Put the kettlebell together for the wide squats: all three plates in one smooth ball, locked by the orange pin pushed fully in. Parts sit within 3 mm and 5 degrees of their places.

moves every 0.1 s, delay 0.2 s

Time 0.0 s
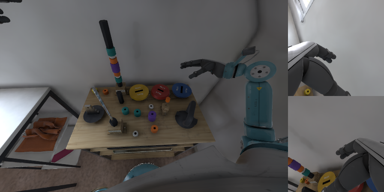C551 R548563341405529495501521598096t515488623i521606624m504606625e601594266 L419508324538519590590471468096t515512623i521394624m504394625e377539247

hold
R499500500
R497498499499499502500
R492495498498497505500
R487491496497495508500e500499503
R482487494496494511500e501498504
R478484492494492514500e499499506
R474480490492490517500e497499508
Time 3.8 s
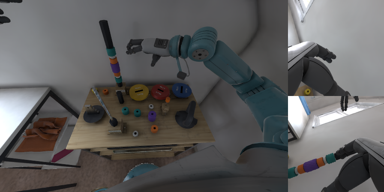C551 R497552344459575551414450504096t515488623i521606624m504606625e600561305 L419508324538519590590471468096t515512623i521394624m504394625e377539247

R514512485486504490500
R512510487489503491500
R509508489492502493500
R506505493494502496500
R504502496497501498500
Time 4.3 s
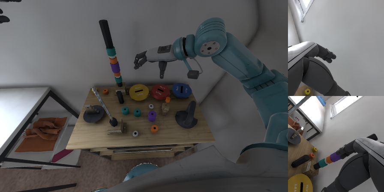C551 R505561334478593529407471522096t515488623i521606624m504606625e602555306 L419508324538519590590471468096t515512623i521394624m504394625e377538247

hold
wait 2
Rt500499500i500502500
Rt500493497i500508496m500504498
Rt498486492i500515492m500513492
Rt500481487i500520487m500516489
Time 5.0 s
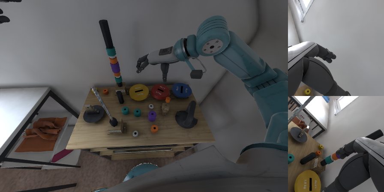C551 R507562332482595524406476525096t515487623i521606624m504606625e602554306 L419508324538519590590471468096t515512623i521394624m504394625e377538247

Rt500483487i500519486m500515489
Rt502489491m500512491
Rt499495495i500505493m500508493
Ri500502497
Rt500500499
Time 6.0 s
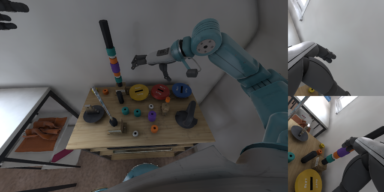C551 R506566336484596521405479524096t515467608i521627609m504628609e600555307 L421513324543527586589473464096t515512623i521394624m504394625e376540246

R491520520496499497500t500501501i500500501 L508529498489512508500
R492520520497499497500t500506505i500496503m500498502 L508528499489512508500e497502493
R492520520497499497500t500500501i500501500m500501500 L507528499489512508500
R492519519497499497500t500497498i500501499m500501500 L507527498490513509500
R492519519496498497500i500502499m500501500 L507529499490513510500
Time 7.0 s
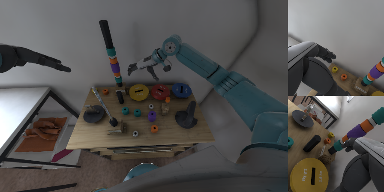C551 R497589357494600505402493521096t515466609i521627610m504628611e581563315 L430548320556572541573480435096t515512623i521394624m504394625e375546242

R490523523497498497500 L510534498493512512500
R490523523497499497500 L511535498494511512500
R491523524497499497500 L511535498494511511500
R493518519498499498500 L508527498496509509500
R496509509499500499500 L504513499
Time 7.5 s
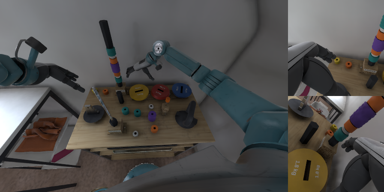C551 R492600368499600499402500518096t515466609i521627610m504628611e569563318 L434564319546586522563485423096t515512623i521394624m504394625e377549245

hold
hold
hold
B500501497
B500503488
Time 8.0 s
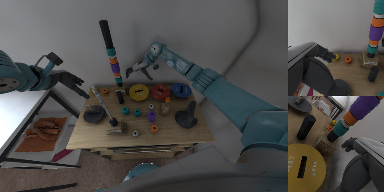C551 R491603372501600497402501518096t515466609i521627610m504628611e562562319 L436570318542589517559487420096t515512623i521394624m504394625e378551246

B500506475
B500510462
B500513451
B500516442
B500517435
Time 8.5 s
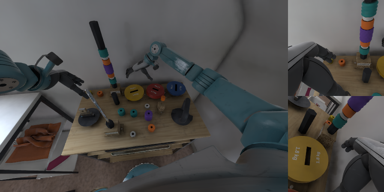C551 R491603372501600497402501518096t515466609i521627610m504628611e560562320 L436570318542589517559487420096t515512623i521394624m504394625e378551244

B500518430
B500519427
B500519427
B500519430
B500517435
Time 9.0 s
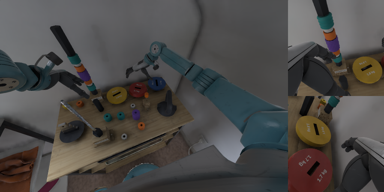C551 R491603372501600497402501518096t515466609i521627610m504628611e560562321 L436570318542589517559487420096t515512623i521394624m504394625e378551243

B500515442
B500513451
B500510462
B500507474
B500503487
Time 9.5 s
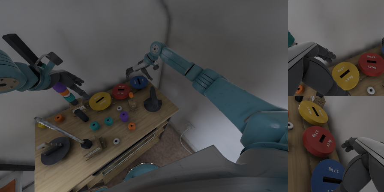C551 R491603372501600497402501518096t515466609i521627610m504628611e561562320 L436570318542589517559487420096t515512623i521394624m504394625e378551244

hold
hold
hold
hold
hold
R493502508501501500500
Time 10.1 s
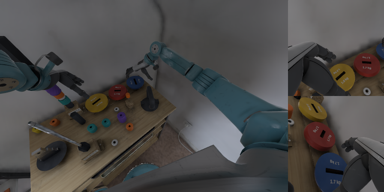C551 R491603372501600497402501518096t515466609i521627610m504628611e562562319 L436570318543589517559487420096t515512623i521394624m504394625e378551246

R486505517501503500500
R482506520502505501500
R484505518502505501500
R490502511
R496501504501501500500
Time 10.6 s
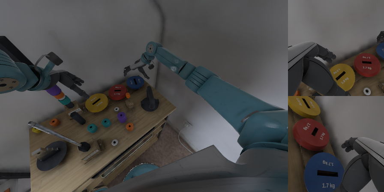C551 R485605378500600499403500523096t515466609i521627610m504628611e554560320 L436570318542589517559487420096t515512623i521394624m504394625e378551246

R500500501
hold
hold
hold
R500516501
R500531501
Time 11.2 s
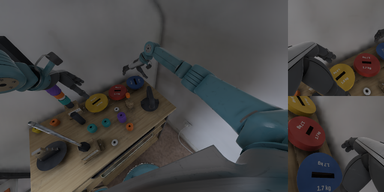C551 R483605380500600500403500524096t515466609i521627610m504628611e550559320 L436570318543589517559487420096t515512623i521394624m504394625e378551246

R499535501
R499527500
R500515500
R501506500
hold
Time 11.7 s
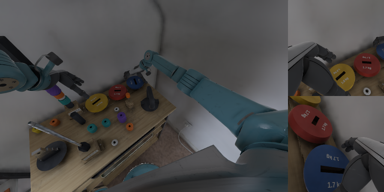C551 R483618380500600500403500524096t515466609i521627610m504628611e546563318 L436570318542589517559487420096t515512623i521394624m504394625e378551246

R500500500
Rt500503502i500497502m500497502
Rt500509507i500492507m500491507
Rt500512509i500488509m500488509
Ri500488509m500488509
Rt500502502i500500499m500488507
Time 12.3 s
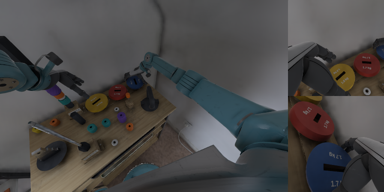C551 R483619381500600500403500524096t515470612i521624612m504624614e545563318 L436570318543589517559487420096t515512623i521394624m504394625e378551246

Rt500497497i500494502m500500499
Rt500505501i500490504m500499498
Rt500514505i500485506m500496498
R502501500500501499500t501515506i500484506m500493501
R501501500500505499500t501514506i500480507m500490503
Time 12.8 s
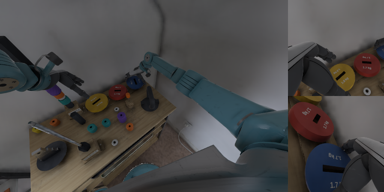C551 R483619381499600500403499524096t515475615i521618617m504616619e545563318 L436570318543589517559487420096t515512623i521394624m504394625e378551246

R501501500500510499500t501515506m500490504
R502501501500515499500t502516506
R502502501500517499500t502517506i498483506
R501502502499518500500
R501502502499519500500
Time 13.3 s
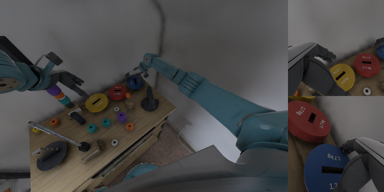C551 R483619381500600500407500536096t515476617i523615618m505613621e549565318 L436570318543589517559487420096t515512623i521394624m504394625e378551246

R501502502500520499500e509502500
R501502502500520499500
R501502503500520499500t503516505
R501502503500520499500
R501502503499520499500
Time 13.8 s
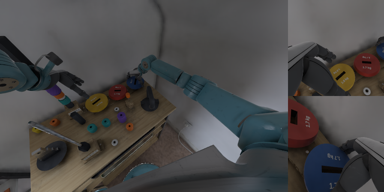C551 R483619381500600500425500567096t515477617i523616618m505614621e554568317 L436570318543589517559487420096t515512623i521394624m504394625e378551246

R501502503499518500500
R501502502500512500500
hold
hold
Rt499515505i498481506
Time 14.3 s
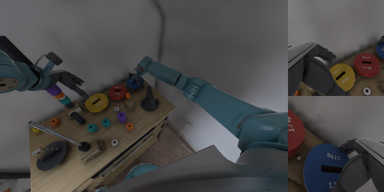C551 R483619382499600500445499584096t518477617i522616618m504614621e554569316 L436569318543589517559487420096t515512623i521394624m504394625e378551246

Rt500512505i498486505m500494501
Rt499504502i500495502m500498501
Rt499500500i500501500m500501500
Rt501499499i500501499m500502499
Rt503498498i500501499m500502498
Rt505497498i500501499m500502498
